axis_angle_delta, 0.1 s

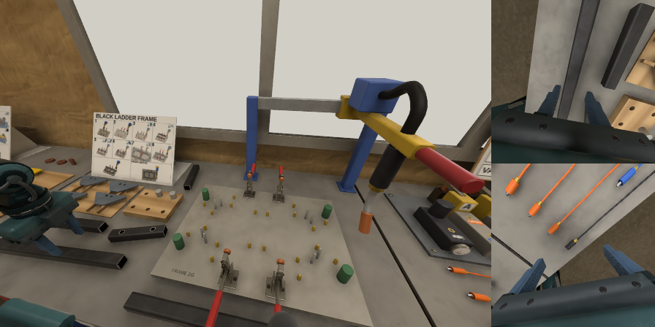R 192 -496 73, 1 0 -100, -50 -87 0, 110. L 274 516 69, 0 0 -100, 100 8 0, 47. Base. Camera 117 16 465, 83 16 -54, 19 -98 0

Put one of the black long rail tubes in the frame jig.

right position: 0.0 0.0 0.0
left position: -0.5 3.3 -1.6; rotation: -0.55 0.23 0.80 0.1
base: 0.0 0.0 0.0
